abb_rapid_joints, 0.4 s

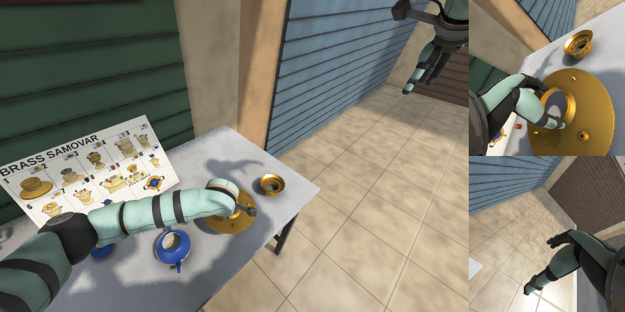R joints 130 87 -99 90 -143 123 -142, 520 -442 480, 1 0 -100, 50 -87 0, 81, tips 13 -10 103, 18 89 104, 3 90 105. L joints 68 23 -68 95 56 -96 104, 509 -39 100, 0 -1 -100, -99 16 0, 60, tips 13 -1 105, 20 -75 105, 6 -75 105. Torso joints 220. Base. Camera 163 -11 630, 73 -9 -67, -10 -99 1
T_ROB_R: MoveAbsJ [130.0,87.4,-99.2,90.0,-143.5,122.7,-141.7], vmax, fine, tool0;
T_ROB_R: g_MoveTo 80.6;
T_ROB_R: Set_thumb [12.6,-10.4,103.3];
T_ROB_R: Set_index [17.8,89.0,104.3];
T_ROB_R: Set_middle [3.4,89.6,105.3];
T_ROB_L: MoveAbsJ [68.1,23.1,-68.3,95.0,55.8,-96.0,104.0], vmax, fine, tool0;
T_ROB_L: g_MoveTo 60.5;
T_ROB_L: Set_thumb [13.2,-1.4,104.8];
T_ROB_L: Set_index [20.0,-74.5,105.5];
T_ROB_L: Set_middle [5.5,-74.5,105.1];
Set_torso [220.3];
Set_base [0.0,0.0,0.0];

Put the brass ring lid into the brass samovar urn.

T_ROB_R: MoveAbsJ [129.8,87.4,-99.2,90.0,-143.4,122.5,-141.6], vmax, fine, tool0;
T_ROB_L: MoveAbsJ [66.0,36.2,-64.1,110.7,63.8,-104.4,109.2], vmax, fine, tool0;
T_ROB_L: g_MoveTo 45.7;
T_ROB_L: Set_thumb [14.7,-35.5,100.8];
T_ROB_L: Set_index [18.3,-55.8,104.2];
T_ROB_L: Set_middle [5.3,-56.6,101.9];
Set_base [0.0,-0.1,0.0];
